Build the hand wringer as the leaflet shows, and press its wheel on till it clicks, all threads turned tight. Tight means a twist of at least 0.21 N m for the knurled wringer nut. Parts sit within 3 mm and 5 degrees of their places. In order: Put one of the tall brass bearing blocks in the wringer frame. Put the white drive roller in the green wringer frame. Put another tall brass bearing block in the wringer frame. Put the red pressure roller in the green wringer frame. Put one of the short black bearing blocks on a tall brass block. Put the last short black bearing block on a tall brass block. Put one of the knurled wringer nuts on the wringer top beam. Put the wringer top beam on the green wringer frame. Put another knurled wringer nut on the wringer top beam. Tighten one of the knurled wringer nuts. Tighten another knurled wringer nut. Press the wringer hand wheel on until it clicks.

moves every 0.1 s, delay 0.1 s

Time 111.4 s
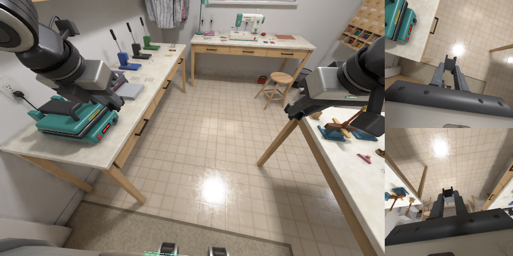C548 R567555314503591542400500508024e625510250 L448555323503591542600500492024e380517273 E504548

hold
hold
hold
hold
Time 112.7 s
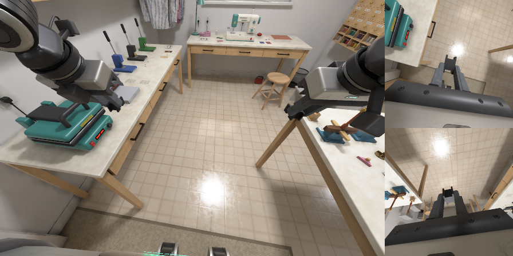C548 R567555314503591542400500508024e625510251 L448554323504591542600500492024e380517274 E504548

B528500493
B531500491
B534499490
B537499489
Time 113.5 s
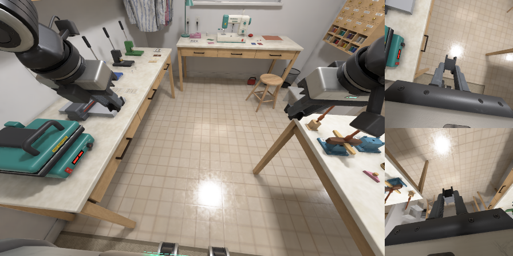C548 R567555314503591542400500508024e625510252 L448554323504591542600500492024e380517276 E504548

B551499485
B554499484
B557499484
B559499483
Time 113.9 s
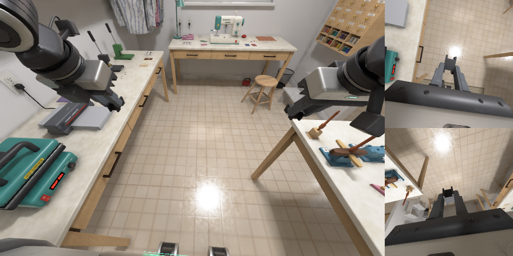C548 R567555314503591542400500508024e625510252 L448554323504591542600500492024e380517277 E504548

B561499483
B563499482
B565499481
B567499480
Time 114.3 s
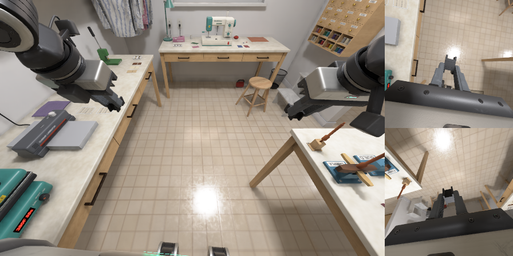C548 R567555314503591542400500508024e625510253 L448554323504591542600500492024e381517277 E504548

B568499480
B570499480
B571498480
B573498479
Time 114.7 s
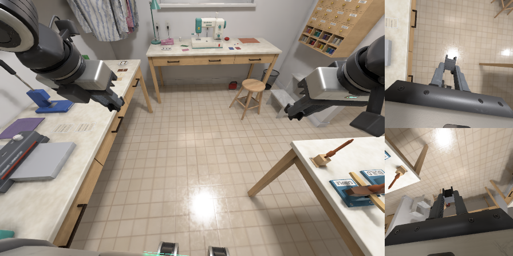C548 R567555314503591542400500508024e625510253 L448554323504591542600500492024e381517278 E504548

B574499479
B574499478
R500500500 B575498478
B576498478
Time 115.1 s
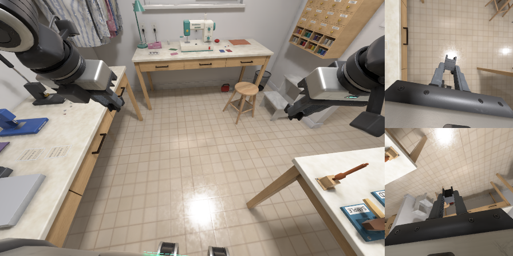C548 R567555314503591542400500508024e626510253 L448555323504591542600500492024e381517278 E504548

B576499478
B576499478
B577498478
B577498478
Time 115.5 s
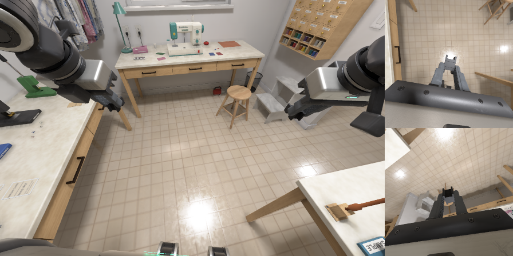C548 R567555314503591542400500508024e626510253 L448554323504591542600500492024e381517278 E504548

B576498478
B576499478
B575499478
B575499478
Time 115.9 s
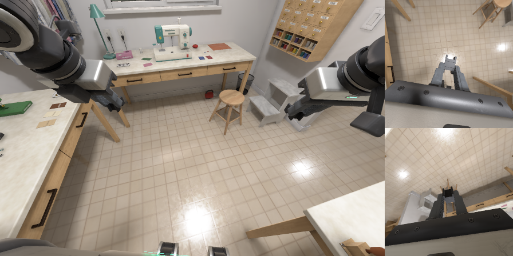C548 R567555314503591542400500508024e625510253 L448554323504591542600500492024e381517278 E504548

B574498479
B573498479
B572499479
B571499479
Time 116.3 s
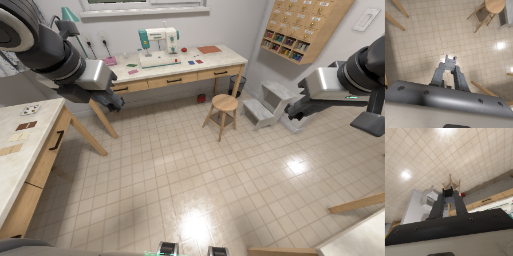C548 R567555314503591542400500508024e625510253 L448554323504591542600500492024e381517278 E504548

L500500500 B569499480
B567499481
B566499481
B564498481
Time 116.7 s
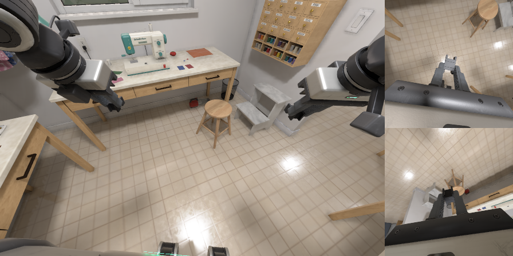C548 R567555314503591542400500508024e625510253 L448554323504591542600500492024e381517277 E504548

B562499482
R500500500 B560499483
B558499483
B555499484
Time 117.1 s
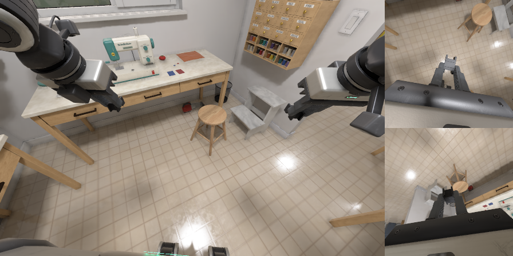C548 R567555314503591542400500508024e625510252 L448554323504591542600500492024e381517277 E504548

B552499485
B550500486
B548500486
B545499487
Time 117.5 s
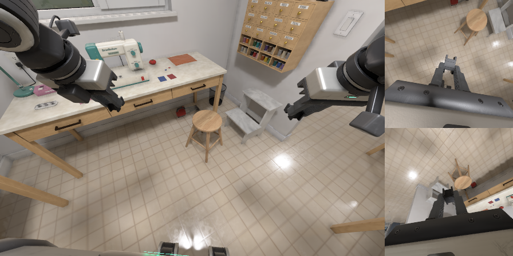C548 R567555314503591542400500508024e625510252 L448554323503591542600500492024e380517276 E504548

B542499488
B538500489
B535500490
B532500490
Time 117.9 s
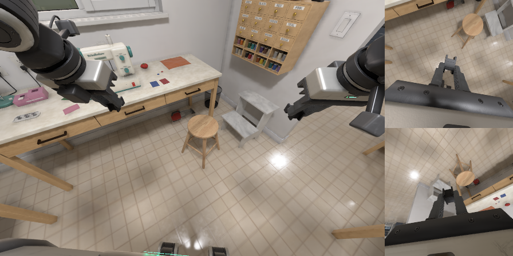C548 R567555314503591542400500508024e625510251 L448554323503591542600500492024e380517275 E504548

B530500491
B527500492
B523499494
B519500495
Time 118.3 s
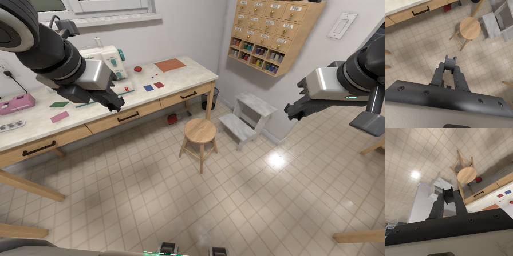C548 R567555314503591542400500508024e625510251 L448555323504591542600500492024e380517274 E504548

B516500495
B512500496
B509500497
B506500499
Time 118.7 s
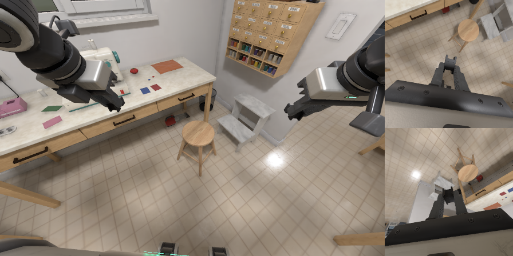C548 R567555314503591542400500508024e625510250 L448555323504591542600500492024e380517273 E504548

hold
B502500497
B505500493
B509500488
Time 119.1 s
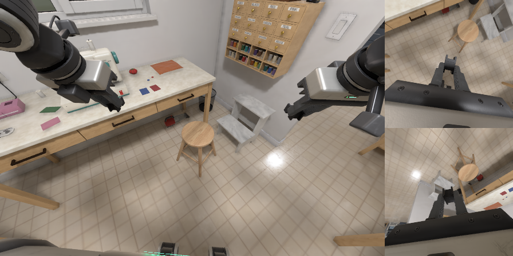C548 R567555314503591542400500508024e625510250 L448554323504591542600500492024e380517274 E504548

B513500482
B516500477
R501500500 B520499472
B524499468
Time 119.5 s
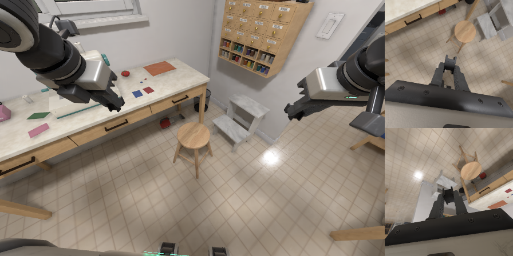C548 R567555314503591542400500508024e625510250 L448554323504591542600500492024e381517276 E504548

L501500501 B527499463
R500500500 B530499458
B533499453
B536498449
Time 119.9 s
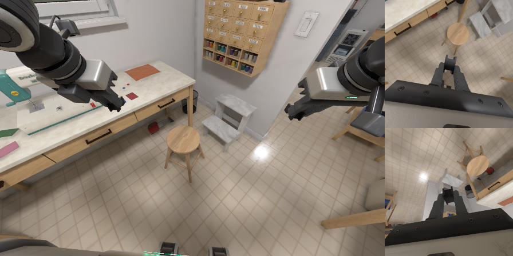C548 R567555314503591542400500508024e626510249 L448554323504591542600500492024e381517277 E504548

B539498445
B543498441
B545498438
L501500501 B547497434
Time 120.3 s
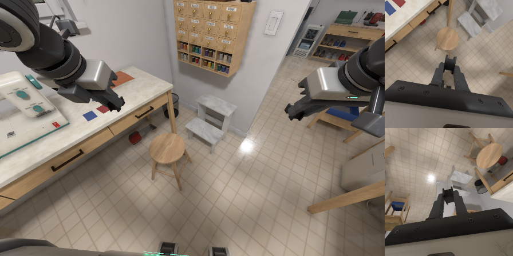C548 R567554314503591542400500508024e626510249 L448554323504591542600500492024e382517279 E504548

B549496431
B552496428
R501501500 B554496425
B556496422
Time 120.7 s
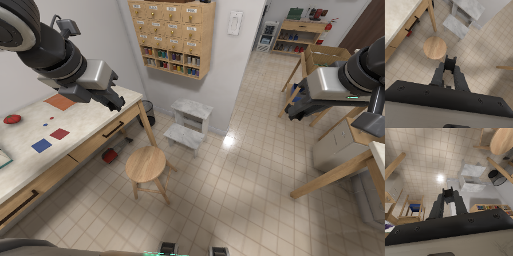C548 R567555314503591542400500508024e626510249 L448554323504591542600500492024e382516280 E504548

B557496420
R501500500 B558496419
B559496417
B560495416
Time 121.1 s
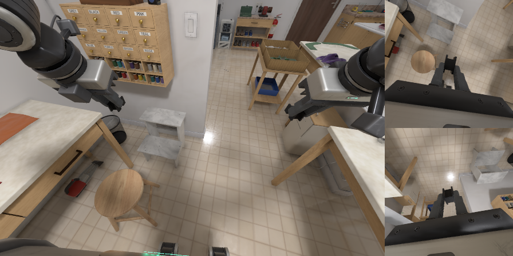C548 R567555313503591542400500508024e626510249 L448554323504591542600500492024e382516280 E504548

B561495415
L501500500 B562495414
B562495413
B562495413
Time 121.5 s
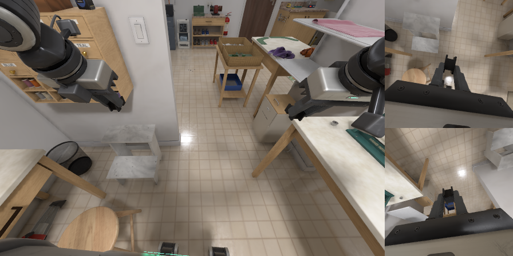C548 R567555313503591542400500508024e626510249 L448554323504591542600500492024e383516281 E504548

B562495414
B562495414
B561495415
B560496416
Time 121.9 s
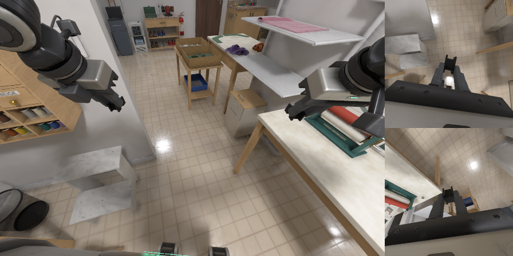C548 R567555313503591542400500508024e626510249 L448555323504591542600500492024e382516280 E504548

B558496418
B557496419
B556496421
B555496424
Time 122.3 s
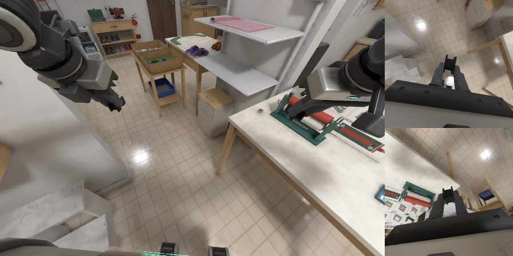C548 R567555313503591542400500508024e626510249 L448555323504591542600500492024e382516280 E504548

B553496427
B551497429
B548497432
B546497436
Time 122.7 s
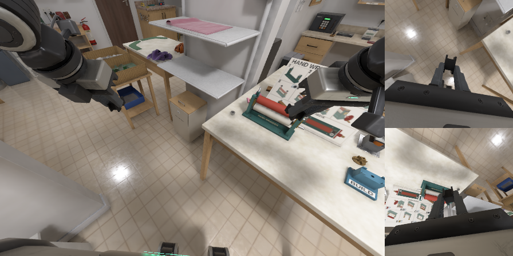C548 R567555313503591542400500508024e626510249 L448555323504591542600500492024e382516279 E504548

B543497440
B541498443
B538499447
B535499452
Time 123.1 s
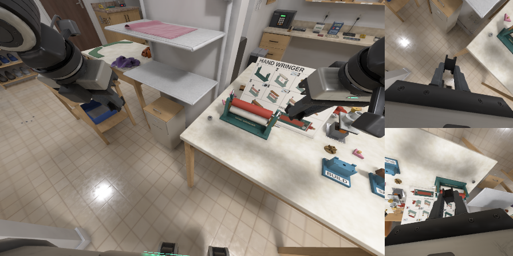C548 R567555313503591542400500508024e626510249 L448554323503591542600500492024e381516278 E504548

L499500499 B531499456
R500500500 B528499460
B525499465
B522499470
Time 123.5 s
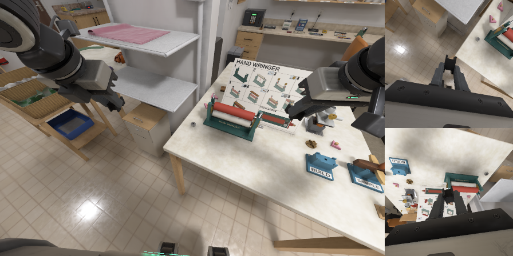C548 R567555314503591542400500508024e625510249 L448555323503591542600500492024e381517276 E504548

B518499475
B514500480
R499499499 B511500485
L499499499 B507500490
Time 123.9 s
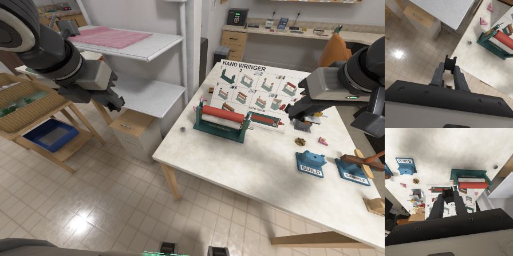C548 R567555314503591542400500508024e625510250 L448555323503591542600500492024e380517274 E504548

hold
R500500500
hold
hold
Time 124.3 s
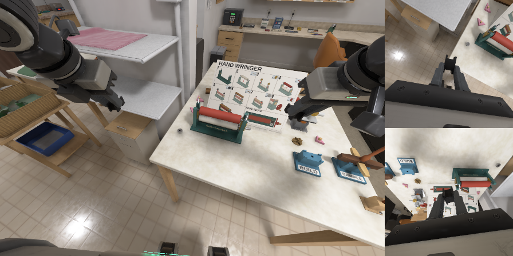C548 R567555314503591542400500508024e625510250 L448554323504591542600500492024e380517273 E504548

hold
hold
hold
R499505507500501500500 L507504507500501500500
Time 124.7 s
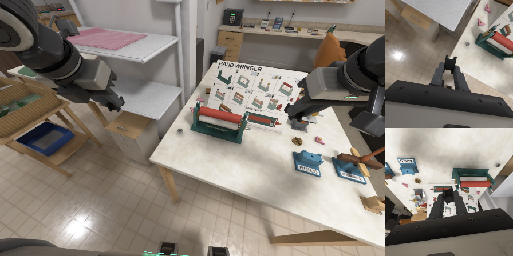C548 R567555314503591542400500508024e625510250 L448554323504591542600500492024e380517273 E504548

R497512516500503500500 L516508515500502500500
R495521528500506500500 L528515526500504500500
R493527537500508500500 L537519534500505500500
R492530541500508500500 L541521538500506500500
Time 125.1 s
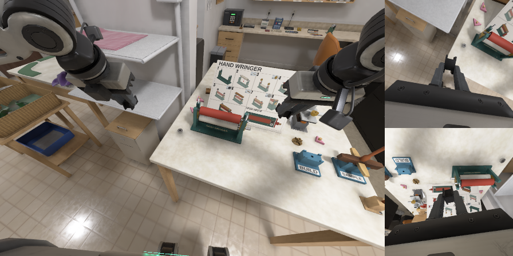C548 R565563325507591541401500516024e620509261 L459560333505591541599500487024e388516285 E504548

R492530542501509500500 L542521539501506500500
R493530542501509500500e476502536 L542522538501506500500e537504533
R493530541501508500500 L542522538501506499500e539505530
R493528539501508500500 L542521539501506499500
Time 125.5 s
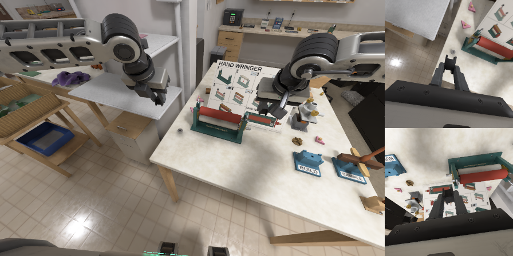C548 R562576343512591540404501528024e610510277 L477570349509591541598500478024e405518300 E504548

R493525534500507501500 L542521539501506500500
R495518525500505501500 L542521538500507500500
R497510516501503500500 L541521538500507500500
R499504507501502500500 L537519534501505500500
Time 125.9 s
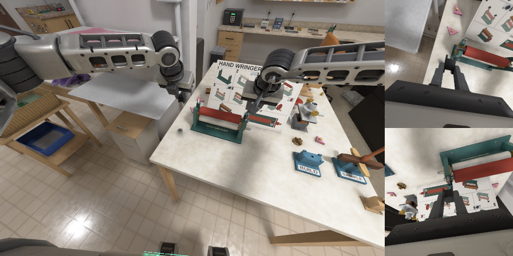C548 R560584354515591539407500536024e602514285 L495579366513591539595500468024e425524310 E504548

R500501502 L532516529501504499500
L523511521501503499500
L514506513501502500500
L506502507
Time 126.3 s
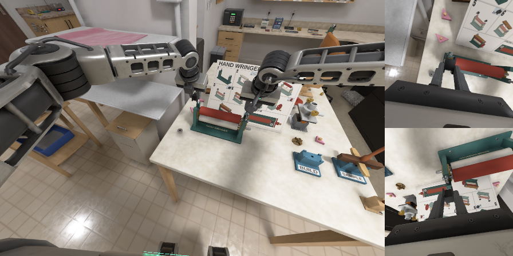C548 R560585355515591539407500537024e602514286 L506584375515591539593500464024e439528312 E504548

hold
hold
hold
hold
R500508500
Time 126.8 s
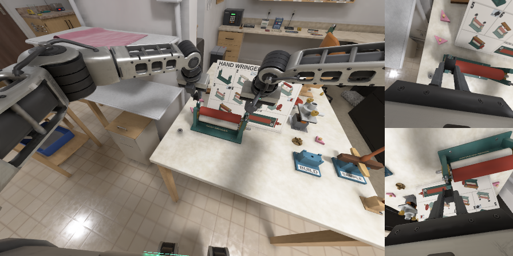C548 R560585355515591539407500536024e602514286 L506585376515591539593500464024e439528312 E504548

R499515499
R499521499
R499521500
R500515500
